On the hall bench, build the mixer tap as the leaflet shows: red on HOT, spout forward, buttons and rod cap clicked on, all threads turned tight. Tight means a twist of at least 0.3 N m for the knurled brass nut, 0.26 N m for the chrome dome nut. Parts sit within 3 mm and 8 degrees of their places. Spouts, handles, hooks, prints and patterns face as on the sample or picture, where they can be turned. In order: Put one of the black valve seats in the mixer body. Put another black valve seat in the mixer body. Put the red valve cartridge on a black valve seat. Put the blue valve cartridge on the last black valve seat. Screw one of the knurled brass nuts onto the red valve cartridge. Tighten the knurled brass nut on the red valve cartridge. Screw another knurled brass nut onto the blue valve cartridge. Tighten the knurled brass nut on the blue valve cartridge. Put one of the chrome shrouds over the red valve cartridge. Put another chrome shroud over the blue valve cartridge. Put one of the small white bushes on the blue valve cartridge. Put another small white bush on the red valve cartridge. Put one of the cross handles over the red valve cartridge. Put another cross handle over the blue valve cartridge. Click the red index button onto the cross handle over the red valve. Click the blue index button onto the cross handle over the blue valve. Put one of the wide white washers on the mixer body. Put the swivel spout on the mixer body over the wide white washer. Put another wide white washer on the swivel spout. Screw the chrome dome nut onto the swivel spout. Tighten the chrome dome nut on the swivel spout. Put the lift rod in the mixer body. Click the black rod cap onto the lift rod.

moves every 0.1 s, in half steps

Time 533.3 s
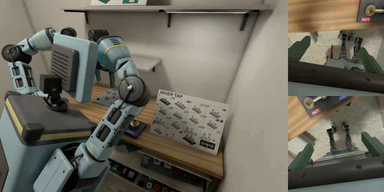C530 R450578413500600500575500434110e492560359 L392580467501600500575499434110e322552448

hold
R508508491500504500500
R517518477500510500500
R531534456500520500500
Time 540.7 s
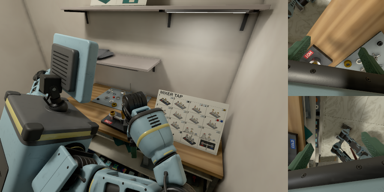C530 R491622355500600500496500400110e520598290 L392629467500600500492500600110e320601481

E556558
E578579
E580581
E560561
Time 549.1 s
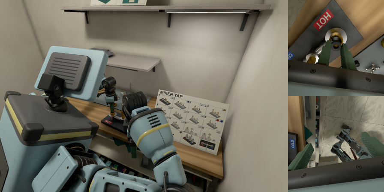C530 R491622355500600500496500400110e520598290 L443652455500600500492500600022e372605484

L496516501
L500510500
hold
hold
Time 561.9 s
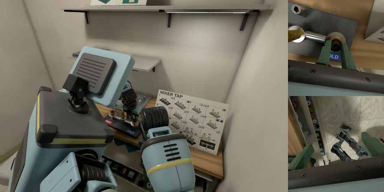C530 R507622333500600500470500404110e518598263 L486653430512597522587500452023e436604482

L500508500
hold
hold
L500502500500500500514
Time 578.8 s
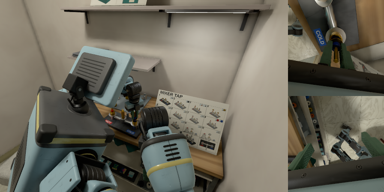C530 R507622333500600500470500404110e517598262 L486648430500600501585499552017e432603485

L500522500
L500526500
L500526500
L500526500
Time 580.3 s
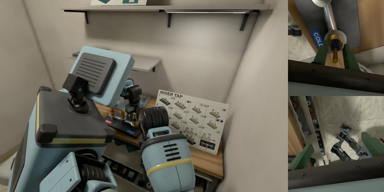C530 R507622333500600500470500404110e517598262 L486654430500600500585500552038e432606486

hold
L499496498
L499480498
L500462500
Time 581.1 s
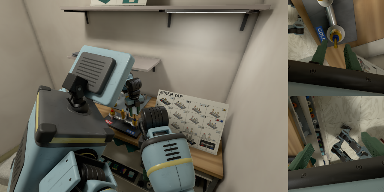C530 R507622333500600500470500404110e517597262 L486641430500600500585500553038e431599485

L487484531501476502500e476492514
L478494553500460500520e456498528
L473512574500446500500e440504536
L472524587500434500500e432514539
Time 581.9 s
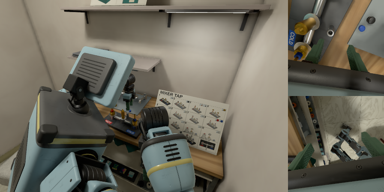C530 R507622333500600500470500404110e517598263 L474648460500600500520500598058e406604497

L435532571501430502500
L431528569500430500500
L428524568500428500500
L428522571500428500500e405510502
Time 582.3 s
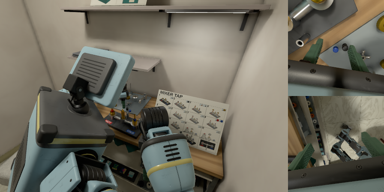C530 R507622333500600500470500404110e517598263 L459654475500600500468500595058e386609501

L431522573500428500500
L434522574500428500500
L434526574501430502500
L439524571501434502500
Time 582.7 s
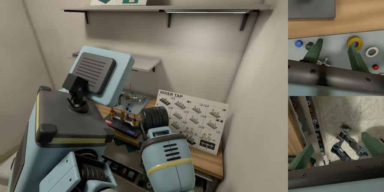C530 R507622333500600500470500404110e517598262 L445659491500600500424500565058e368612500

L452520554500448500500
L467514537500464500500
L484506518501482502500
hold
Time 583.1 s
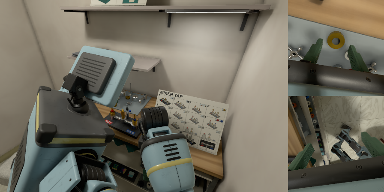C530 R507622333500600500470500404110e517598262 L437662500500600500409500541058e359614498

hold
L502514499
L500526500
L500532500
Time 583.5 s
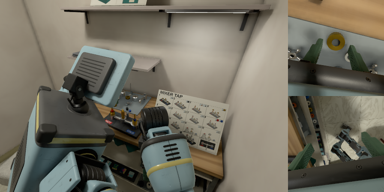C530 R507622333500600500470500404110e517598262 L437665500500600500408500540058e360615498

L500530500
L502526499
L500522500
hold
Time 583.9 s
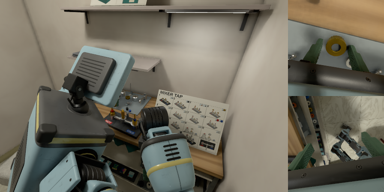C530 R507622333500600500470500404110e517598262 L437671500500600500409500540058e359616498

L500504500
hold
L500500500500500500479
hold
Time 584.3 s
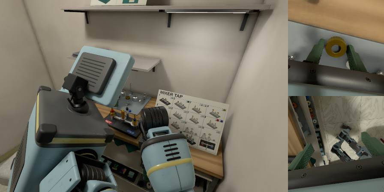C530 R507622333500600500470500404110e517598262 L437671500500600500409500540045e359616498

hold
hold
L500492500
L500480500500500500492
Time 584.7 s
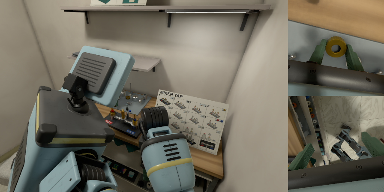C530 R507622333500600500470500404110e517598262 L437670500500600500409500540044e359616498

L501470502
L500466500
L500474500
hold
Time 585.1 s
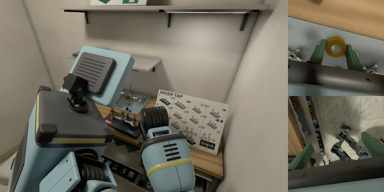C530 R507622333500600500470500404110e517598262 L437664500500600500409500540043e360615498

hold
L500500500
hold
L502492492500496500500
L503480479500488500500
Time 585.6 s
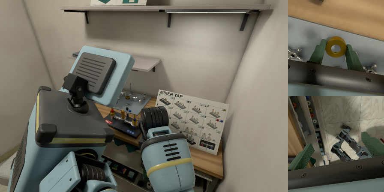C530 R507622333500600500470500404110e517598262 L437663499500600500408500538043e360615498

L506464462500480500500
Re500500500 L506452445500472500500e511482502
L509442436500466500500e517474503
L509440431500464500500
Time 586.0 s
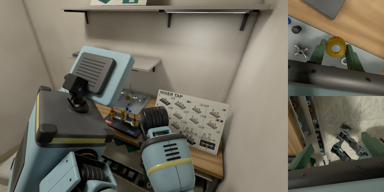C530 R507622333500600500470500404110e517598262 L438654489500600501402500521043e362611498

L509440431497464499500
L510442430497464499500
L511444427500464500500
L513448426500464500500
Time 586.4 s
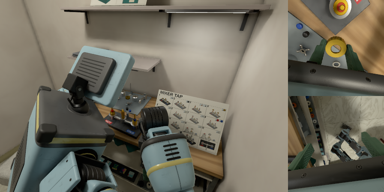C530 R507622333500600500470500404110e517598262 L441640471501600501400501491043e370605499

L511458427498466501500
L509474431498470501500
L508492441500476500500
L508506451499480498500e529482497
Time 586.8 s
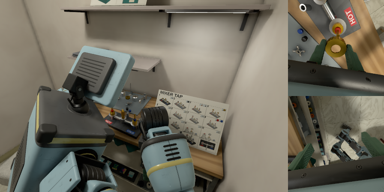C530 R507622333500600500470500404110e517598262 L443635457500600501404501471043e379599499

L505510468497486499500e515486497
L501506487e506496498
L501502497500498500500
hold
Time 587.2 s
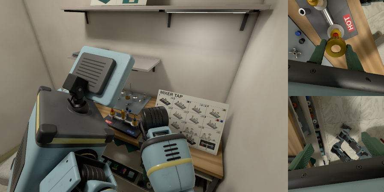C530 R507622333500600500470500404110e517598262 L443637454500600501406501466043e382598499

hold
L501512502500498500500
L501526502500494500500
L501538502500484500500
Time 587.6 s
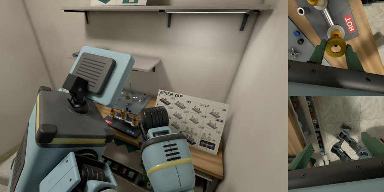C530 R507622333500600500470500404110e517598262 L443640455500600501407501463043e382599499

L500542500500476500500
L500546500500472500500
L498546501500474500500
L500536500500480500500
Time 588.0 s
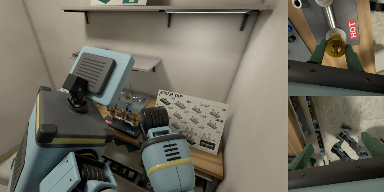C530 R507622333500600500470500404110e517598262 L443650455500600501416500445043e381603500

L500526500500488500500
L500520500500494500500
L500518500
L500516500
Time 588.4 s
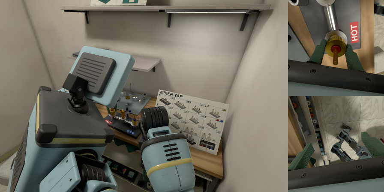C530 R507622333500600500470500404110e517598262 L443655455500600501419500442043e381605500

L500514500
L500508500
hold
hold
L500506500500530500500e497494499
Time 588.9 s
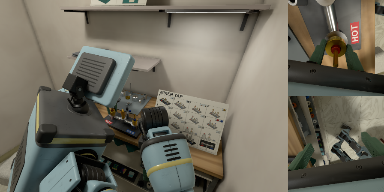C530 R507622333500600500470500404110e517598262 L443656455500600501419500442043e381606501

L500506500500562500500
L500506500500586500500
L500506500500602500500
L500506500500610500500
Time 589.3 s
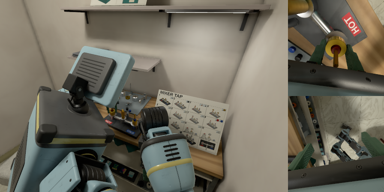C530 R506622333500600500470500404110e517598263 L443656455500600501400500496043e381606501

L500506500500612500500e498504501
L500506500500612500500
L500506500500612500500
L500506500500612500500
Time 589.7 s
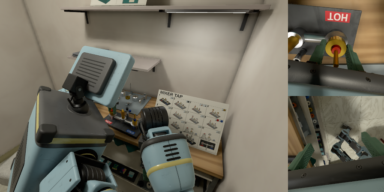C530 R506622333500600500470500404110e517598262 L443656455500600500429500570043e381607501

L502506499500614500500e501506502
L502506499500614500500
L502506499500612500500
L502506499500612500500e502502499
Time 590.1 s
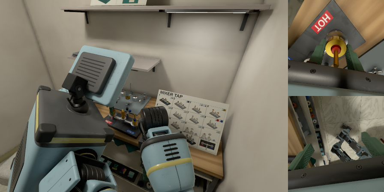C530 R506622333500600500470500404110e517597262 L443656455500600500503500600043e381609501

L502506499500612500500
L502506499500612500500
L502506499500614500500
L502506499500614500500e504508502
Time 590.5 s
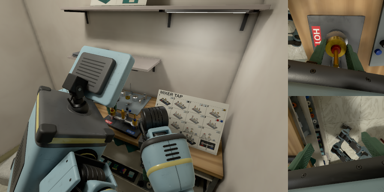C530 R506622333500600500470500404110e517598262 L443656455500600500575500566043e382610501

L502506499500612500500
L502506499500612500500
L501506497500614500500e503502501
L501506497500614500500
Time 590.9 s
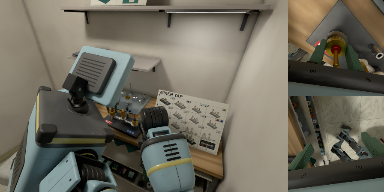C530 R507622333500600500470500404110e517598262 L443656455500600500599500490043e382611501

L501506497500612500500
L499506498500612500500
L499506498500612500500e498504501
L499506498502612499500
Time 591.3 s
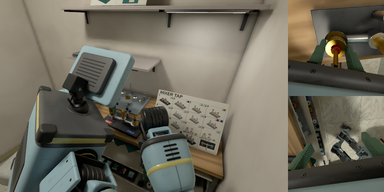C530 R507622333500600500470500404110e517598262 L443656455500600500561500420043e382612501

L499506498502614499500
L499506498500614500500
L499506498501610502500e503504501
L500506500501596502500
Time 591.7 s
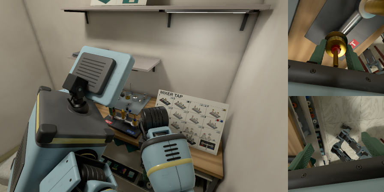C530 R507622333500600500470500404110e517598262 L443656455501600500484501401043e382613501

L500506500501576502500
L500506500501544502500
hold
L500506500501504502500
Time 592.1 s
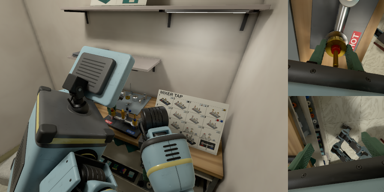C530 R506622333500600500470500404110e517598263 L443656455501600500451500413043e382614501

hold
L500506500501502502511
hold
hold
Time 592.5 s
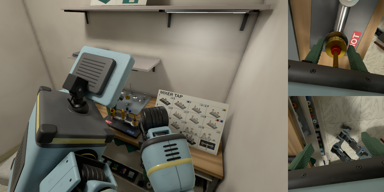C530 R507622333500600500470500404110e517598263 L443657455500600500450500414054e383614501

hold
L498498501502496499500
L498498501500470500500
L500500500500442500500e496490501
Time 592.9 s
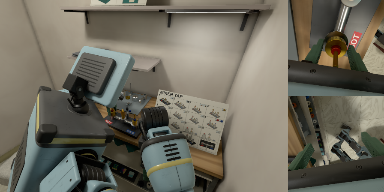C530 R507622333500600500470500404110e517598263 L443657455500600501457501409054e383614501

L500500500500416500500
L500500500499400498500
L500502500500392500500
L500498500500390500500e498490501
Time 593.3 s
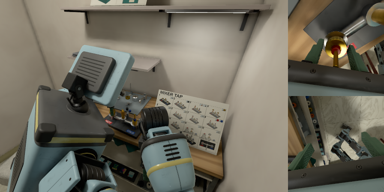C530 R507622333500600500470500404110e517597262 L443657455500600501525501403054e382613501

L500498500500390500500
L500498500500390500500
L502500499500390500500
L500500500500388500500e500494500
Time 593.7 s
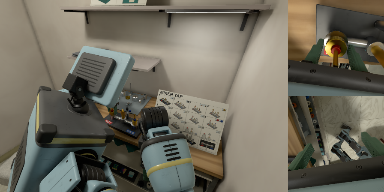C530 R507622333500600500470500404110e517598262 L443656455500600501588501452054e383612501

L500500500500388500500
L500500500499390498500
L500500500499390498500e498494501
L500500500500390500500
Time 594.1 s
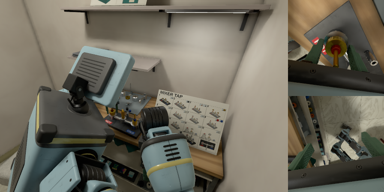C530 R507622333500600500470500404110e517598262 L443656455500600500595500532054e382611501

L500498500500390500500
L500500500500390500500e496490498
L500500500500390500500
L500500500500390500500
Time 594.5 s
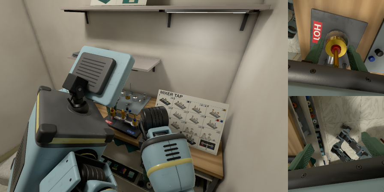C530 R507622333500600500470500404110e517597262 L443656455500600500541500591054e382609501

L500500500500390500500
L500500500500390500500e497494499
L500500500500390500500
L500498500500390500500
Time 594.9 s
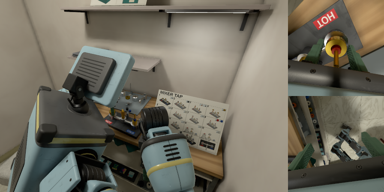C530 R507622333500600500470500404110e517598262 L443656455500600500462500593054e381608501

L500498500500390500500e499490498
L500500500500390500500
L500500500500390500500
L499500498500390500500e497490499
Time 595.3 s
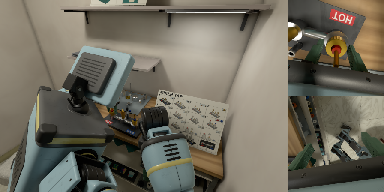C530 R507622333500600500470500404110e517598262 L443656455500600500407500536054e381607501

L500500500500390500500
L500498500500392500500
L500500500500406500500
L500500500500426500500
